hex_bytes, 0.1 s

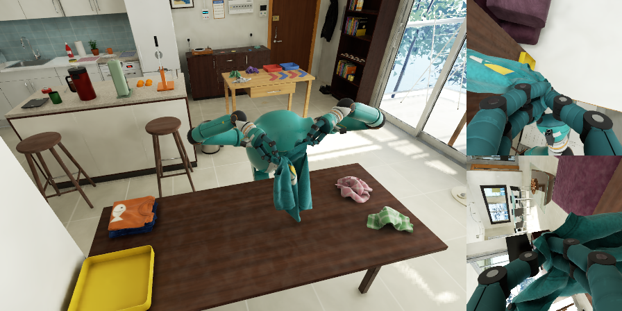R 141 546 757, 60 36 -71, -23 93 28, 0, tips 0 -3 144, 12 11 147, -12 17 145. L 273 503 801, -76 31 -57, -21 -95 -24, 0, tips 0 7 146, 12 -5 146, -12 -3 148. Base. Camera 959, -3 58 82, 100 5 0

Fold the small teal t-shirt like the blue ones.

7D780980380E7C27F1FFF8008008008008008008008008007F38497D78227DD745FFF800800800800800800800800800800800800
